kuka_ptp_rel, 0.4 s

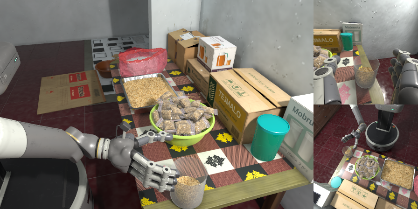R joints 81 87 36 122 -19 -80 68, 588 -259 183, 95 -25 -18, -26 -97 0, 148, tips 0 -87 176, 30 85 178, 0 85 178, -30 85 178. Torso joints 555. Camera 435 -708 689, 21 80 -56, 97 -26 0

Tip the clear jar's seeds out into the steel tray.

PTP_REL {A1 -0.59, A2 1.57, A3 -0.44, A4 -1.94, A5 -0.79, A6 0.13, A7 0.44}
GRIP(136.2)
SET_thumb({thumb_x 0.0, thumb_y 6.1, thumb_z 0.0})
SET_index({index_x 0.0, index_y -6.0, index_z 0.0})
SET_middle({middle_x 0.0, middle_y -6.0, middle_z 0.0})
SET_ring({ring_x 0.0, ring_y -6.0, ring_z 0.1})
